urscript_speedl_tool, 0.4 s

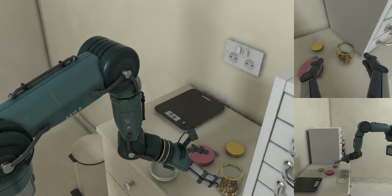R 165 593 551, 89 45 9, 11 -1 -99, 91, tips 0 -53 123, 10 53 124, -10 52 124. Camera 681, 0 57 82, 100 0 0

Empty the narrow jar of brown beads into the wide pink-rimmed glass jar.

speedl(in_tool([-0.045, 0.015, 0.124, -0.29, 0.41, 0.14]), a=5)
rq_move(69)
set_thumb([0.000, 0.014, -0.003])
set_index([0.000, -0.018, -0.002])
set_middle([0.000, -0.017, -0.001])
